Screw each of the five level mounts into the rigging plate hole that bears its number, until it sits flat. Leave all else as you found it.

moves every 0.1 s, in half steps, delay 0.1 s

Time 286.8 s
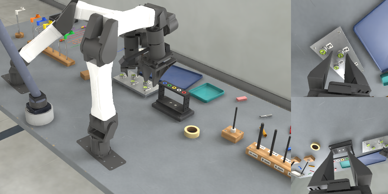C531 R509685583513598516440495580042 L492718658498600495599502511041

L510506499484322492500
L511508505491320492500
L517510507497322491500
L520514506500322493500
L518516505501322496500
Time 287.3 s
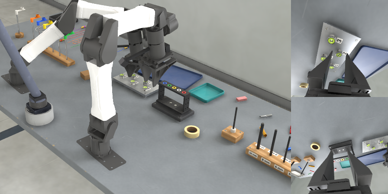C531 R509685583513598516440495580042 L492716659511599493548501588041

L511516505502322501500
L501512503501320506500
L499496502498320506500
L496480499494320506500
L498476492486322507500
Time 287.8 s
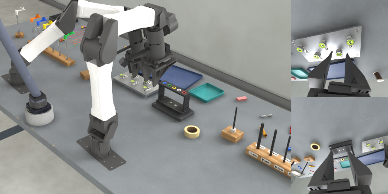C531 R509685583513598516440495580042 L492716658512599504456502590041

L502478487476322511500
L503482492472322513500
L503482499473320515500
L508480503478320514500
L513476502488328511500
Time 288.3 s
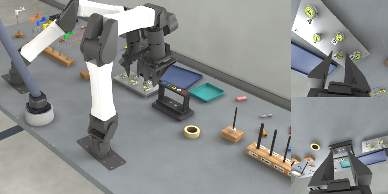C531 R509685583513598516440495580042 L493717657503600501401503515041

L509474497497366505500
L503476492503410502500
L502476494506448499500
hold
L509472494506486492500
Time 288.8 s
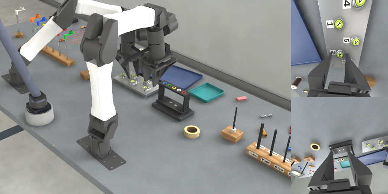C531 R509685583513598516440495580042 L492719658495600497416495447041

hold
hold
L509476501506496492474
hold
hold
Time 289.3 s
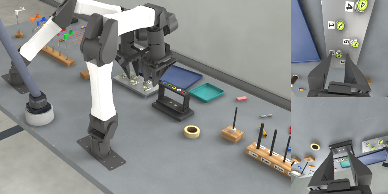C531 R509685583513598516440495580042 L492718657495600498418495442034

L507476500506498492492
L506478499503506492500
L493492503499542497500
L483508511494584501500
L487514520499626494500
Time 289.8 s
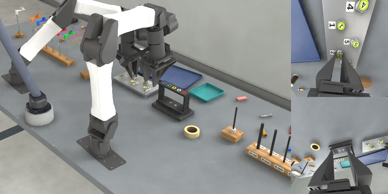C531 R509685583513598516440495580042 L493718657495600498418495444019

L496514524505656489500
L501514520513674484500
L504514515520684484500
L508514513523690484500
L510514514523694484500
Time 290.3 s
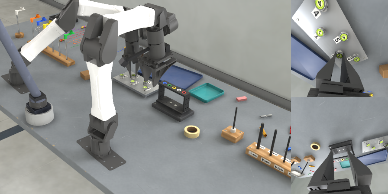C531 R509685583513598516440495580042 L492719657501600499401501514020

L513514509517694482500
L517512504509694482500
L513516502504692486500
L508520503503690492500
L498516503499690497500
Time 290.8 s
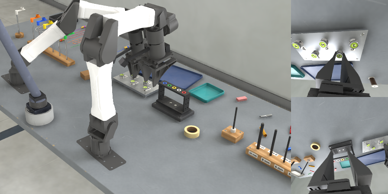C531 R509685583513598516440495580042 L493718657512599501462504593019

L489510502502690501500
L489496502506690502500
L491486503512684501500
L486486503516648506500
L483486503517608507518
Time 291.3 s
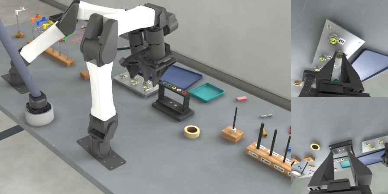C531 R509685583513598516440495580042 L493717658512599490557502582020

L484486502514568507500
L484484502513542506500
hold
hold
hold
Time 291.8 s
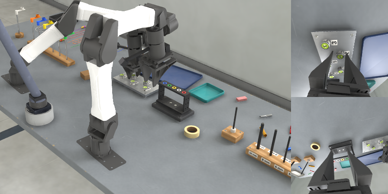C531 R509685583513598516440495580042 L492719658505600492586500551038

hold
hold
L499466502503504495500
L504452505503502488500
L509428516503488481500
L513400531503468471500
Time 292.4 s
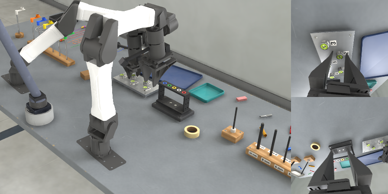C531 R509685583513598516440495580042 L492719658505600493587500549038

L510374545498438463500
L502360559495412458500
L492362574489396459500
L484376578487396462500
L483404565488416471500
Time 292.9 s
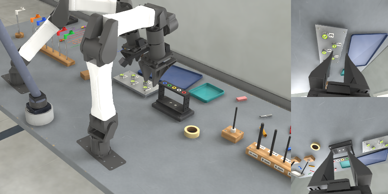C531 R509685583513598516440495580042 L492702664522597494568489572038

L485434548493442478500
L491460528
L496476514498480492500
hold
hold
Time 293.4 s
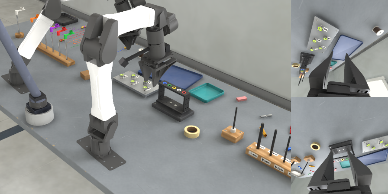C531 R509685583513598516440495580042 L489691673533594499539487591038

L502482508
hold
hold
hold
hold
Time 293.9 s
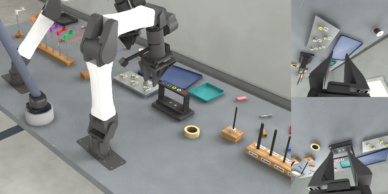C531 R509685583513598516440495580042 L489691673533594499538488592038

hold
hold
hold
hold
hold
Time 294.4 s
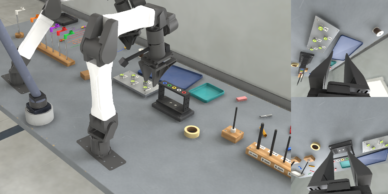C531 R509685583513598516440495580042 L489691673533594499538488592038

done
